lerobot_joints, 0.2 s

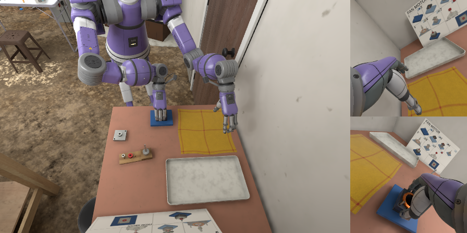R joints 100 14 -109 108 39 -93 124, 445 8 851, 0 -1 -100, 93 -36 0, 52, tips 16 12 125, 21 80 125, 4 79 126, -12 80 122. L joints 70 12 -9 77 19 -85 -3, 659 200 962, 0 0 -100, -99 17 0, 96, tips 15 12 123, 21 -106 124, 4 -106 125, -13 -107 122. Torso joints 453. Base. Camera 960 -206 1564, -52 30 -80, 43 90 6
{"right_j1.pos": 100.5, "right_j2.pos": 13.8, "right_j3.pos": -109.4, "right_j4.pos": 107.6, "right_j5.pos": 39.0, "right_j6.pos": -93.3, "right_j7.pos": 123.6, "right_grip.pos": 54, "right_thumb_x.pos": 15.7, "right_thumb_y.pos": 12.1, "right_thumb_z.pos": 124.5, "right_index_x.pos": 21.1, "right_index_y.pos": 80.0, "right_index_z.pos": 125.4, "right_middle_x.pos": 4.4, "right_middle_y.pos": 78.8, "right_middle_z.pos": 125.5, "right_ring_x.pos": -12.1, "right_ring_y.pos": 80.1, "right_ring_z.pos": 121.8, "left_j1.pos": 69.9, "left_j2.pos": 12.1, "left_j3.pos": -8.8, "left_j4.pos": 77.1, "left_j5.pos": 19.1, "left_j6.pos": -84.8, "left_j7.pos": -2.8, "left_grip.pos": 100, "left_thumb_x.pos": 15.0, "left_thumb_y.pos": 12.0, "left_thumb_z.pos": 123.1, "left_index_x.pos": 21.1, "left_index_y.pos": -105.7, "left_index_z.pos": 124.2, "left_middle_x.pos": 4.0, "left_middle_y.pos": -106.2, "left_middle_z.pos": 125.3, "left_ring_x.pos": -12.5, "left_ring_y.pos": -106.9, "left_ring_z.pos": 121.5, "t1.pos": 452.9, "forward.pos": 0.0, "left.pos": 0.0, "turn_left.pos": 0.0}

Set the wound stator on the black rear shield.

{"right_j1.pos": 100.5, "right_j2.pos": 13.9, "right_j3.pos": -109.4, "right_j4.pos": 107.6, "right_j5.pos": 39.1, "right_j6.pos": -93.4, "right_j7.pos": 123.6, "right_grip.pos": 59, "right_thumb_x.pos": 15.7, "right_thumb_y.pos": 9.4, "right_thumb_z.pos": 124.5, "right_index_x.pos": 21.2, "right_index_y.pos": 82.7, "right_index_z.pos": 125.4, "right_middle_x.pos": 4.4, "right_middle_y.pos": 81.9, "right_middle_z.pos": 125.5, "right_ring_x.pos": -12.1, "right_ring_y.pos": 83.2, "right_ring_z.pos": 121.8, "left_j1.pos": 69.9, "left_j2.pos": 12.1, "left_j3.pos": -8.8, "left_j4.pos": 77.1, "left_j5.pos": 19.1, "left_j6.pos": -84.8, "left_j7.pos": -2.7, "left_grip.pos": 100, "left_thumb_x.pos": 15.0, "left_thumb_y.pos": 12.0, "left_thumb_z.pos": 123.1, "left_index_x.pos": 21.1, "left_index_y.pos": -105.7, "left_index_z.pos": 124.2, "left_middle_x.pos": 4.0, "left_middle_y.pos": -106.2, "left_middle_z.pos": 125.3, "left_ring_x.pos": -12.5, "left_ring_y.pos": -106.9, "left_ring_z.pos": 121.5, "t1.pos": 452.9, "forward.pos": 0.0, "left.pos": -0.1, "turn_left.pos": 0.0}
